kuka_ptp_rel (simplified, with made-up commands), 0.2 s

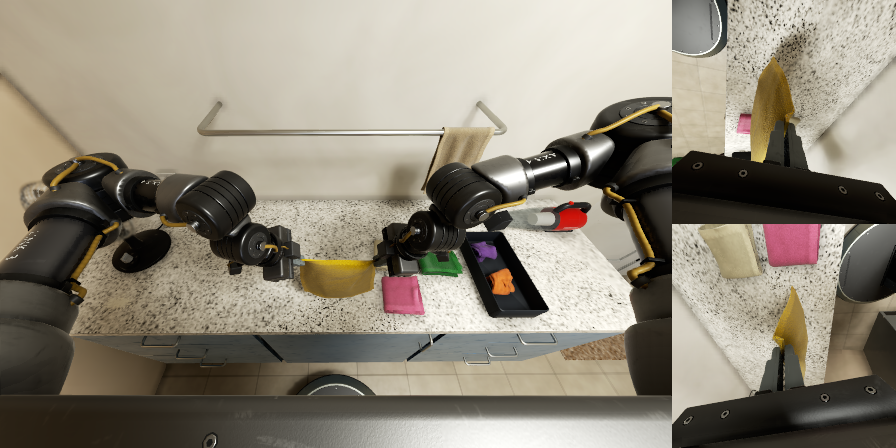R joints 98 29 -110 134 -58 -24 93, 425 -109 538, 25 31 -92, -96 -7 -29, 5. L joints 82 26 -86 139 -84 -31 113, 421 94 545, 34 -33 -88, 94 13 31, 3. Torso joints 936. Base. Head 0 50. Camera 127 0 1040, 64 0 -77, 0 -100 0

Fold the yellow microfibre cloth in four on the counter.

R: PTP_REL {A1 -0.53, A2 -0.62, A3 -0.46, A4 0.51, A5 -0.13, A6 -0.53, A7 5.67}
R: GRIP(3.2)
L: PTP_REL {A1 3.15, A2 -1.88, A3 -4.15, A4 1.09, A5 0.57, A6 -0.17, A7 3.75}
L: GRIP(2.5)
SET_torso({t1 1.8})
